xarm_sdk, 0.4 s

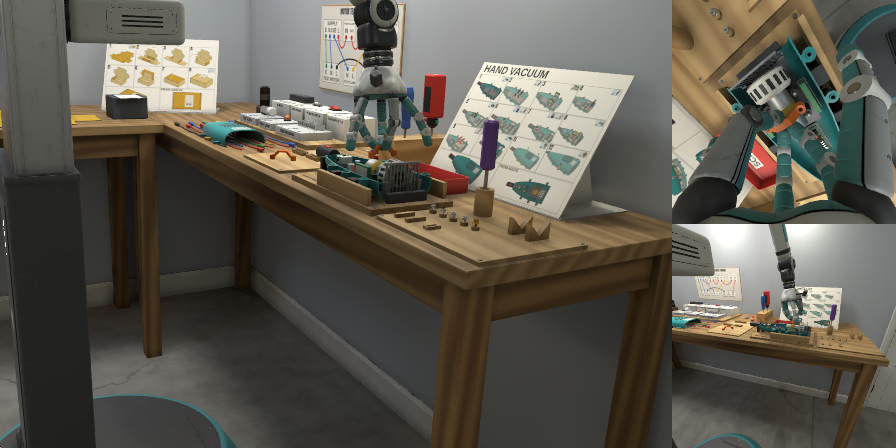R 520 -239 962, 0 -19 -98, -2 98 -19, 9, tips 0 -13 146, 89 -29 145, 7 10 146, -7 10 146, -89 -29 145. Base. Camera -216 -1405 1179, 46 84 -27, 88 -47 4
arm.set_servo_cartesian([519.9, -239.2, 962.4, -169.1, 0.0, -178.9])
arm.set_gripper_position(48)
arm.move_thumb(0.0, -12.9, 146.2)
arm.move_index(89.4, -29.4, 145.1)
arm.move_middle(6.8, 10.0, 146.0)
arm.move_ring(-7.2, 10.1, 145.8)
arm.move_little(-89.4, -29.4, 144.6)
base.move(0.0, 0.0, 0.0)

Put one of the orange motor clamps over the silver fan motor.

arm.set_servo_cartesian([521.5, -256.4, 949.8, -168.7, 0.1, -178.9])
arm.set_gripper_position(0)
arm.move_thumb(0.0, -0.5, 139.1)
arm.move_index(89.5, -29.2, 144.8)
arm.move_middle(3.8, 0.0, 140.0)
arm.move_ring(-4.2, 0.2, 140.8)
arm.move_little(-89.0, -29.3, 144.8)
